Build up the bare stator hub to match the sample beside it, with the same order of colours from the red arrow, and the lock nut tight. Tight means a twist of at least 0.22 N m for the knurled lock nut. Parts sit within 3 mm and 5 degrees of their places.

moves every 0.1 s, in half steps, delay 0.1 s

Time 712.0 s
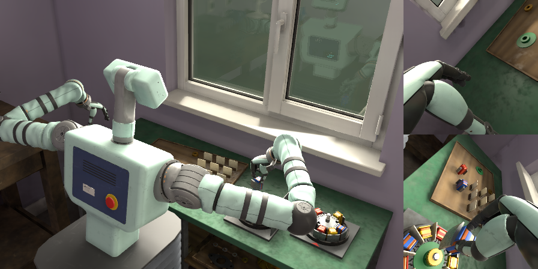C530 R559711545500600501439500579008t513525604i513554605m505538553e568679456 L395705636500600500442500419081t513510603i518411604m503410605e326679572

R591474453498526499500e489470464
R595486452500528498500
R596498453500528500500
R590518455500526500500
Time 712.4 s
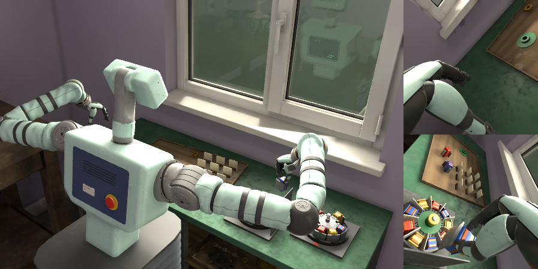C530 R580706535500600501456499590008t513525604i513554605m505538553e565674448 L395705636500600500442500419081t513510603i518411604m503410605e326679572

R584540456498524499500
R571554464498522499500
R557560471500518498500
R542558477500514498500
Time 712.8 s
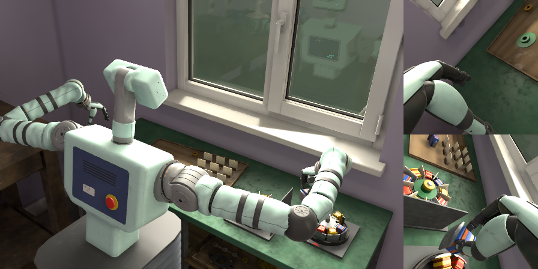C530 R597716527499600500472499596008t513525604i513554605m505538553e564679446 L395705636500600500442500419081t513510603i518411604m503410605e326679572

R529552483500510498500
R514542490
R503532495
R500516498
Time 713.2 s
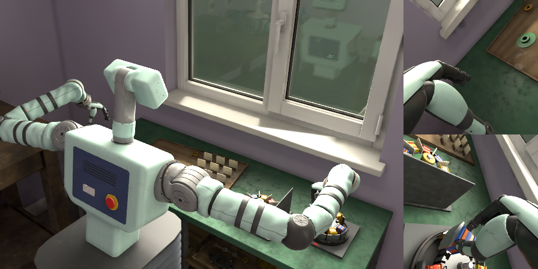C530 R602727524500600500477499597008t513525604i513554605m505538553e564685447 L395705636500600500442500419081t513510603i518411604m503410605e326679572

hold
hold
hold
hold
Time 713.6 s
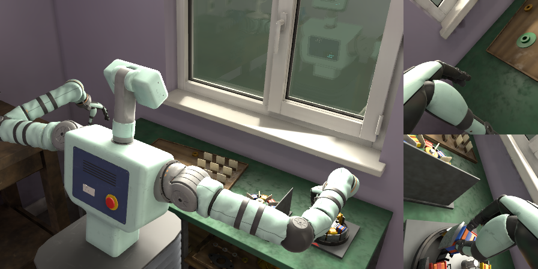C530 R602728524500600500477500597008t513525604i513554605m505538553e564686447 L395705636500600500442500419081t513510603i518411604m503410605e326679572

R498496499
R496496499
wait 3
R498498499
R498502499500500498500
